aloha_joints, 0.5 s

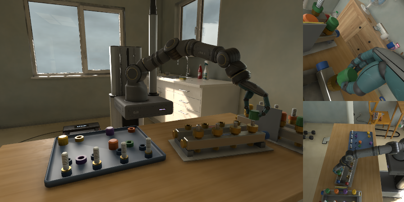R joints -46 56 -46 62 51 41 -21, 639 242 135, 0 0 -100, 95 33 0, 27, tips 13 19 104, 20 58 105, 5 58 105. Torso joints 574. Base. Camera 1050 -328 307, -90 39 -21, 39 92 0
[-0.802, 0.978, -0.811, 1.078, 0.899, 0.707, -0.375, 0.33, 0.013, 0.019, 0.104, 0.020, 0.058, 0.105, 0.005, 0.058, 0.105, 0.574, 0.000, 0.000, 0.000]

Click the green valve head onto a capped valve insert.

[-0.797, 0.980, -0.811, 1.070, 0.898, 0.712, -0.373, 0.15, 0.013, 0.036, 0.099, 0.019, 0.049, 0.103, 0.004, 0.049, 0.102, 0.574, 0.000, 0.000, 0.000]
